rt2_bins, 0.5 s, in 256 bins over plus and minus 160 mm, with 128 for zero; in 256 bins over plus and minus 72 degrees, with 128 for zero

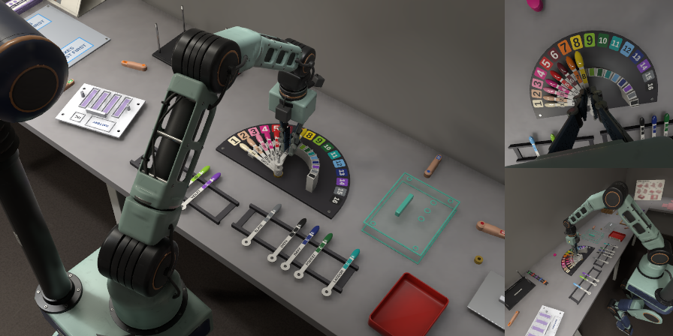R 568 113 69, 0 0 -100, 19 -98 0, 9. Base. Camera -277 -563 1238, 47 45 -76, 69 -72 0

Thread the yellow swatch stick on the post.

0 128 128 120 128 128 128 255 128 128 128
